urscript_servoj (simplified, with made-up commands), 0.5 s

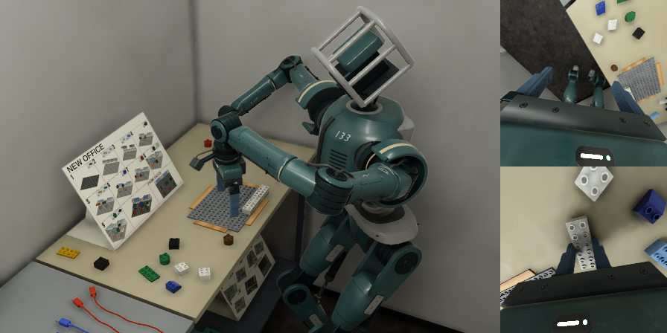R joints 72 99 -99 111 -98 65 -107, 287 -496 20, 0 -1 -100, -86 -50 1, 31. L joints 111 29 -91 90 -72 99 -118, 468 111 297, 0 0 -100, 0 -100 0, 110. Torso joints 378. Base. Camera 780 1214 1103, -27 -81 -52, -95 32 1
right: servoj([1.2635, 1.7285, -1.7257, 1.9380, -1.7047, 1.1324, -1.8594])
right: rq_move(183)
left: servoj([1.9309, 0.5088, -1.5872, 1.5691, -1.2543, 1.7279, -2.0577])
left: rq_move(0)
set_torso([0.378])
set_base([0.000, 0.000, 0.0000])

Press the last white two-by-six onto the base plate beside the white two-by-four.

right: servoj([1.2936, 1.7116, -1.6465, 2.0110, -1.6942, 1.2452, -1.6831])
right: rq_move(255)
left: servoj([1.9303, 0.5081, -1.5876, 1.5674, -1.2546, 1.7278, -2.0587])
